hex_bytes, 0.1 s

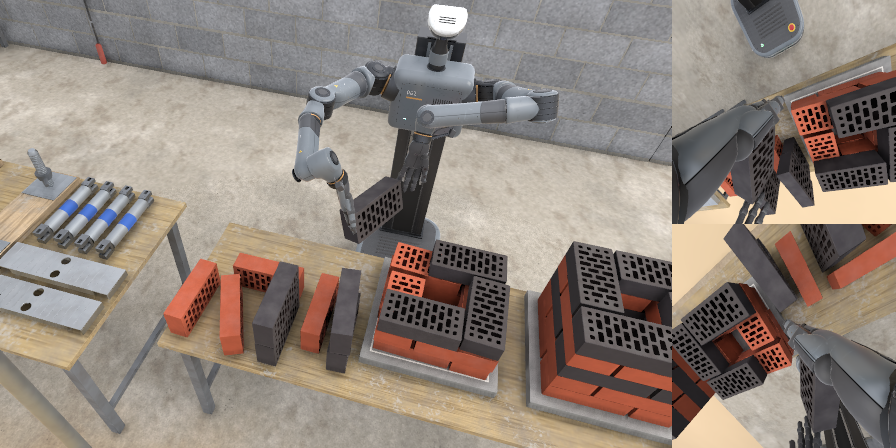R 156 999 1038, 95 32 6, -31 95 -7, 28, tips 58 103 74, 33 143 96, 6 153 101, -23 151 87. L 321 1023 1185, -7 42 -91, 18 -89 -42, 28, tips 58 -103 74, 33 -143 97, 6 -153 101, -23 -152 85. Base. Camera 1455, 3 72 69, 100 -5 0

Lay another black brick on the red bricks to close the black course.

8077DF86380A7887B9B428008008008008008008008008008008008008367F37C87E487D7BAB3F800800800800800800800800800800800800800800800
